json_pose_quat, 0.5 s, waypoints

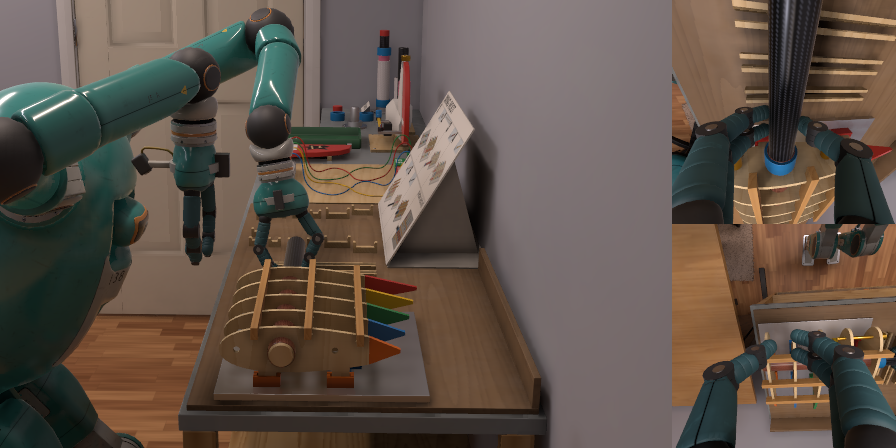R 315 -307 201, 0 0 -100, 0 100 0, 15, tips 0 -17 146, 12 15 147, -12 15 146. L 431 -32 78, 17 -18 -97, 98 2 17, 27, tips 0 22 145, 12 -21 146, -12 -22 147. Base. Camera 504 -1585 628, 0 96 -29, 100 0 1
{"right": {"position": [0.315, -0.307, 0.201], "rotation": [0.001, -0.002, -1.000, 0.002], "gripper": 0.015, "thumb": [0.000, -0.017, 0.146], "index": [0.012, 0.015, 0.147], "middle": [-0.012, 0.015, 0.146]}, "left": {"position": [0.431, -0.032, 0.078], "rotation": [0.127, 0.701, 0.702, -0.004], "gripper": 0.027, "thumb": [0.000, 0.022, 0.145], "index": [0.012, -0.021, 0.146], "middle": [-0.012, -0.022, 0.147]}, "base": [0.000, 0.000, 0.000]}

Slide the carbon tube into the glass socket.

{"right": {"rotation": [0.002, -0.002, -1.000, 0.001], "thumb": [0.000, -0.017, 0.145], "index": [0.012, 0.015, 0.146], "middle": [-0.012, 0.014, 0.146]}, "left": {"position": [0.431, -0.054, 0.078], "rotation": [0.128, 0.701, 0.701, -0.005], "gripper": 0.012, "thumb": [0.000, -0.001, 0.135], "index": [0.012, -0.004, 0.139], "middle": [-0.012, -0.003, 0.140]}}
